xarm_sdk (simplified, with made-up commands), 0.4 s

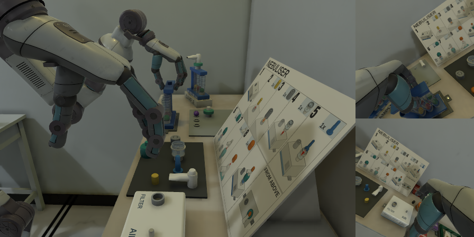R 640 -267 1028, 0 0 -100, 100 0 0, 119, tips 21 -14 152, 30 130 154, 6 130 155. L 662 314 959, 2 0 -100, -100 -2 -2, 30, tips 21 -34 152, 29 -84 154, 6 -84 154. Base. Camera 774 -576 1187, -8 92 -38, 100 8 -2
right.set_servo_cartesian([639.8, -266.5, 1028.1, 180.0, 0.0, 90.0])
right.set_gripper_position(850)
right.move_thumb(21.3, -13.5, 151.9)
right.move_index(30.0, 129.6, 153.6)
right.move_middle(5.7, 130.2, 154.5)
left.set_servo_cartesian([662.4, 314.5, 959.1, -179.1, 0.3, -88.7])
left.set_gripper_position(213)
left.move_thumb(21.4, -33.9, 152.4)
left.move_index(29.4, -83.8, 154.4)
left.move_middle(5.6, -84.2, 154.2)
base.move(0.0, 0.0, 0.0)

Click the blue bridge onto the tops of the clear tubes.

right.set_servo_cartesian([640.2, -266.5, 1027.8, 180.0, 0.0, 90.0])
left.set_servo_cartesian([652.4, 312.1, 955.1, -179.8, 0.1, -88.8])
left.set_gripper_position(106)
left.move_thumb(23.7, -56.7, 145.6)
left.move_index(29.1, -68.2, 150.3)
left.move_middle(5.9, -76.9, 152.0)
base.move(0.0, -0.1, 0.0)
